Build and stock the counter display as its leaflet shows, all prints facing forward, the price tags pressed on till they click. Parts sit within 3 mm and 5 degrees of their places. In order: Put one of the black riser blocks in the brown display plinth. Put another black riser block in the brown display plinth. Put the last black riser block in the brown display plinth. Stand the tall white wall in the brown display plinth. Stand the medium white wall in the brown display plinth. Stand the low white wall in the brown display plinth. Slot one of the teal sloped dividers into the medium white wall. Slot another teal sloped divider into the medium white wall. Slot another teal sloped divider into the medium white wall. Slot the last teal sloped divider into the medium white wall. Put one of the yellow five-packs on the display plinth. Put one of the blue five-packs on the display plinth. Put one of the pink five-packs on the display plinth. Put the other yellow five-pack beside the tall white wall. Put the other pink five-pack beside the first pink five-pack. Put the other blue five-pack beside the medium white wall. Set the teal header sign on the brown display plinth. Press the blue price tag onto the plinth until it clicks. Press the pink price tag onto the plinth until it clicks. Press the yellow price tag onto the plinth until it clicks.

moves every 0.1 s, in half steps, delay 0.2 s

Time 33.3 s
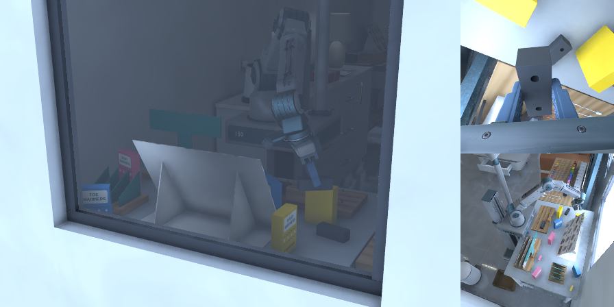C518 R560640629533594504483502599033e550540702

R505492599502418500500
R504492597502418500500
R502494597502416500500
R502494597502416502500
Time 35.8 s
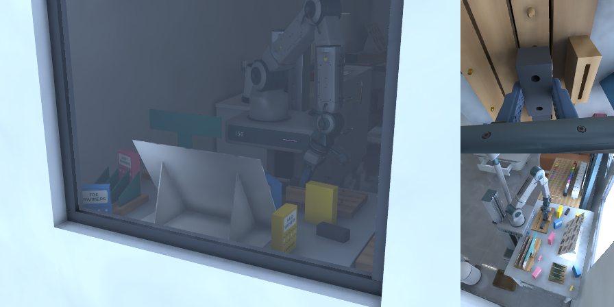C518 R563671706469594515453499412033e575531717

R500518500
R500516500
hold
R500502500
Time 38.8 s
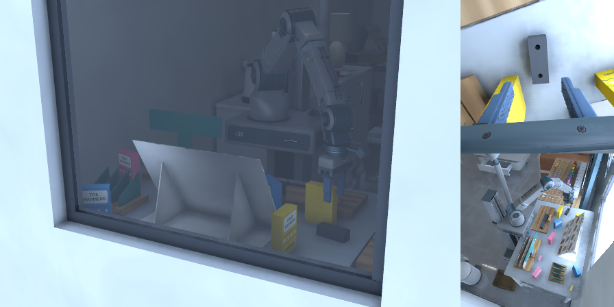C518 R575659638499600500435500424060e555540702

R500548502
R500518502
hold
hold
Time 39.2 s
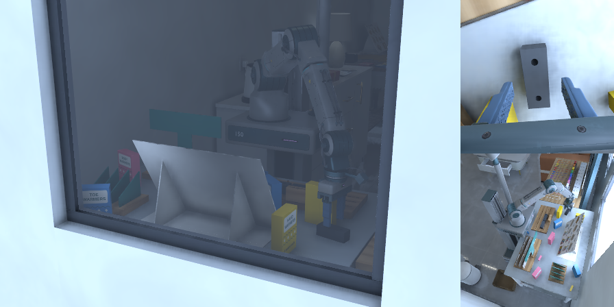C518 R575674637499600500435499424060e556553696

R500520502
R499542504
R500546502
R500532500
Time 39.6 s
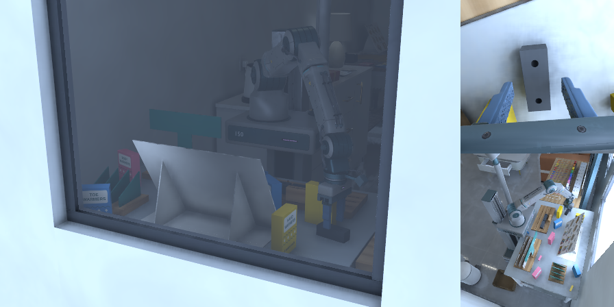C518 R575677637499600499435499424060e557554696

R500516500
hold
hold
R500498502498500500468
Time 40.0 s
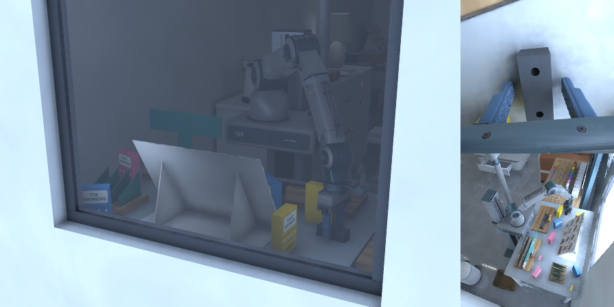C518 R575683637499600499435499424060e557559694

hold
hold
hold
hold
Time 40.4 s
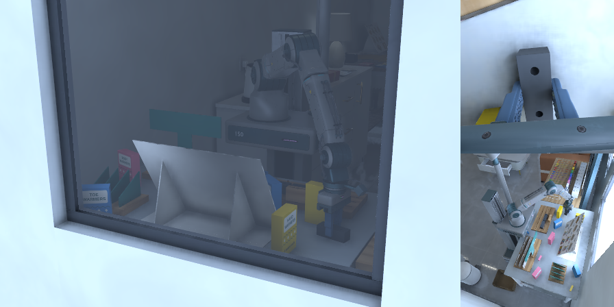C518 R575683637499600499435499424033e557559694

R500500500500500500494
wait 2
R498478500500500500492
R498452500
R500420500
R502400500
R500386498
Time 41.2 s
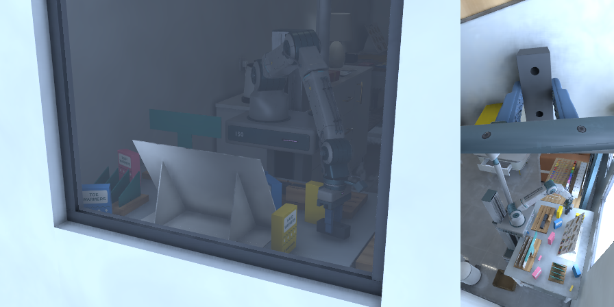C518 R575678637499600498435498424033e557555695

R500388500
R500404500
R500428500
R500462500
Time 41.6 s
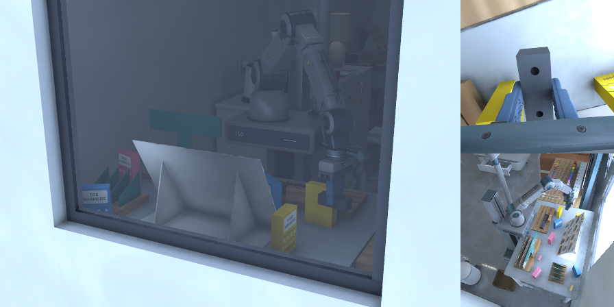C518 R575656637499600498435498424033e554541702

R500486500
hold
hold
B499500500
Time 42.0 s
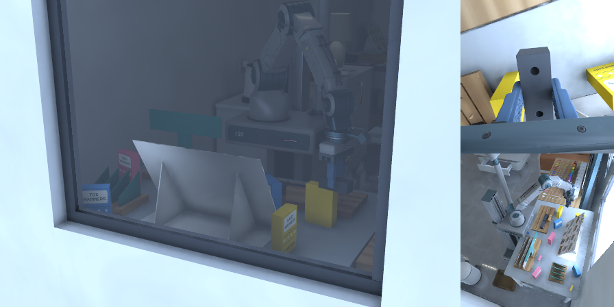C518 R575646637499600499435499424033e554535705

B491500500
B476500500
R503498505 B460500497
B450501491
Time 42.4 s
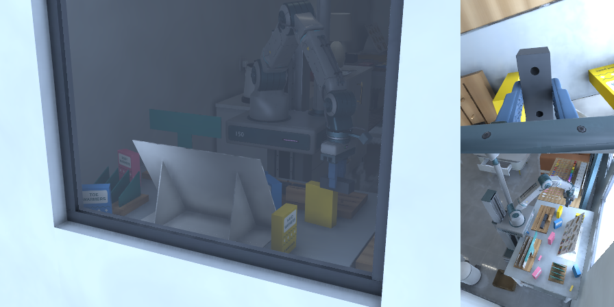C518 R577646639500600499436499423033e555535707

B448501490
B453502491
B464502493
B480502495
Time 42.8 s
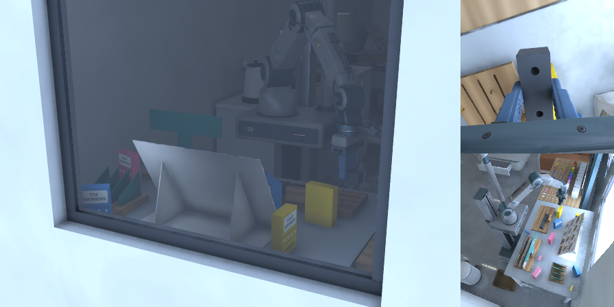C518 R587646658499600499436498423033e564535724

hold
hold
hold
R502498502500498500500
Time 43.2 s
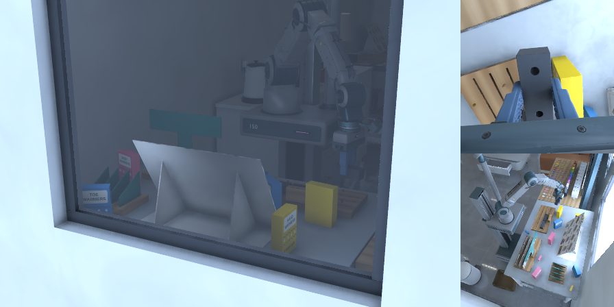C518 R588646664499600499435498424033e567535733

Re508500502
hold
hold
R500498500
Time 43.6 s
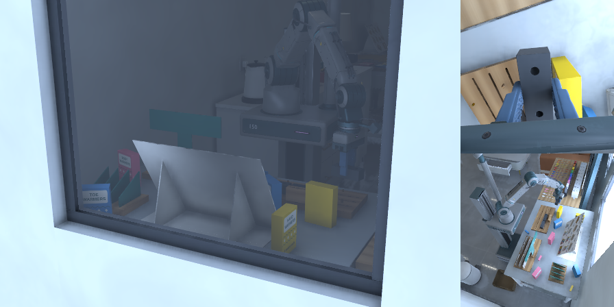C518 R588646664499600499435499424033e568535732

hold
hold
R500512520500498500500 B500500500
R499528543500496500500
R495546569500490500500
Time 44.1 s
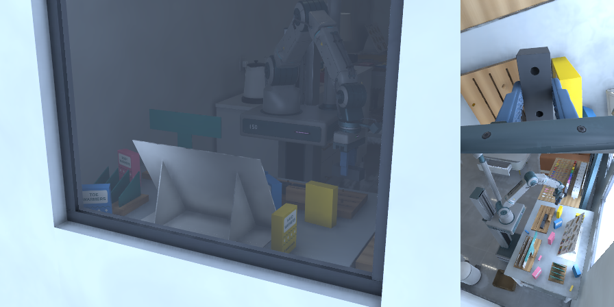C518 R589646664499600499436499423033e568535732

R490562584500482500500
R486572593500478500500
R486572591500478500500
R490566574500484500500
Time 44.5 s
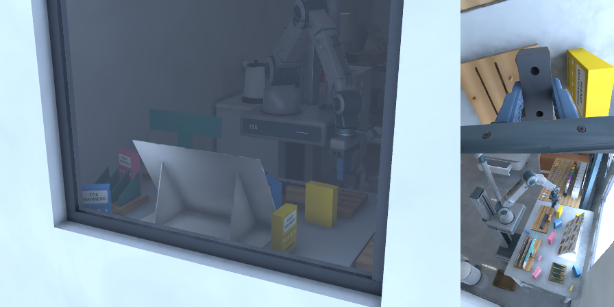C518 R588655677499600499442499419033e568533734

R493554552500490500500
R496530528
R498510510
hold
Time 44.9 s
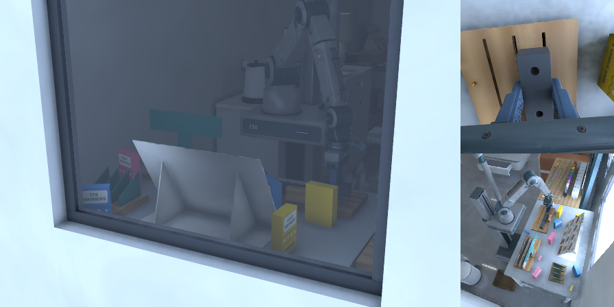C518 R586670692500600498452498412033e570535733

hold
hold
hold
R498498500
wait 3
